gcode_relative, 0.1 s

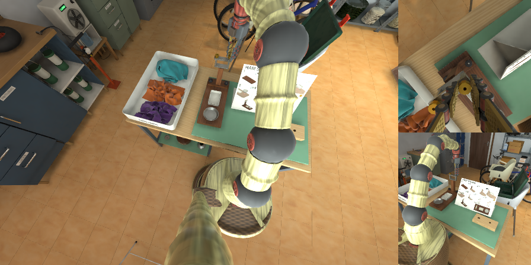R 761 78 1102, 0 1 -100, -67 -74 -1, 23. Base. Camera 36 198 1672, 35 3 -93, 9 -100 0

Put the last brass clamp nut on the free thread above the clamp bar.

G91 G1 X0.2 Y0.0 Z-2.2 A0.0 B0.0 C0.0 S0.0
